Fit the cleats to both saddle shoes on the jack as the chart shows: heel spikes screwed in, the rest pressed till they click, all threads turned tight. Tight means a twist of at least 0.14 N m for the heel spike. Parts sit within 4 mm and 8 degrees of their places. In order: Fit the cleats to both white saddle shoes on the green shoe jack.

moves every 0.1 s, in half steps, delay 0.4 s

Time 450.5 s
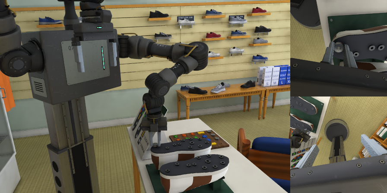C517 R461529412500600500434500425110e400434398 L504629472500600500596500470023e554533492

L501504498500616500500e497496494
L500504500500616500500
L500504500500616500500
L500504500502616501500
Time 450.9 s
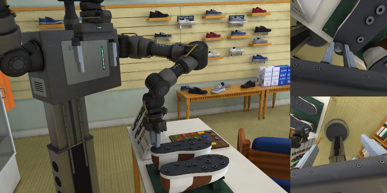C517 R461529412500600500434500425110e400434398 L504629472500600500544500410023e554532492

L500504500502608501500
L500504500500572500500e495496493
hold
hold
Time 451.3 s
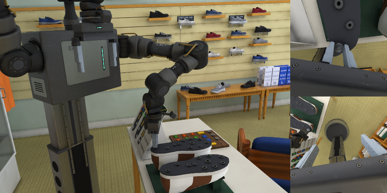C517 R461529412500600500434500425110e399434398 L504629472500600500465500406023e554531491

hold
hold
L500500500
hold
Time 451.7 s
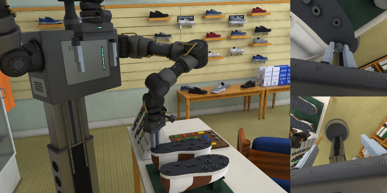C517 R461529412500600500434500425110e400434398 L504630472500600500437500422023e554530490

hold
hold
L500500500500500500511
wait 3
L500500500500484500500
L500502500500442500500
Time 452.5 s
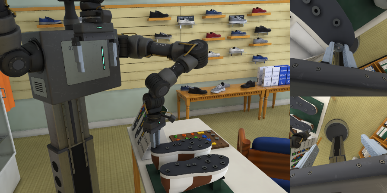C517 R461529412500600500434500425110e400434398 L504629472500600500437500422032e554530490

L500504500500406500500
L500502500500390500500
L500500500500386500500e496500498
L500500500500384500500
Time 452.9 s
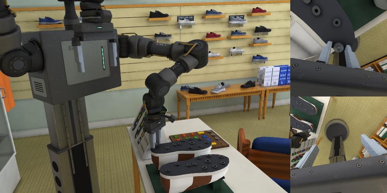C517 R461529412500600500434500425110e400434398 L504630472500600500452500412034e554531491

L498500499500386500500
L498500499500386500500
L500500500501384498500
L502500501501384498500e499500497
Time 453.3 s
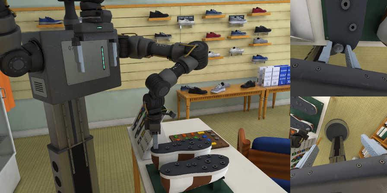C517 R461529412500600500434500425110e400434398 L504630472500600500519500402034e554531491

L500500500498386499500
L500500500498386499500
L499500502500386500500
L500500500500386500500e498500499
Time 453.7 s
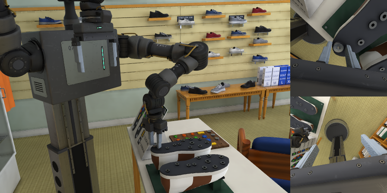C517 R461529412500600500434500425110e400434398 L504630472500600501585500447034e554532491

L500500500500386500500
L500500500500386500500
L500500500500384500500
L500500500501386498500e497500494
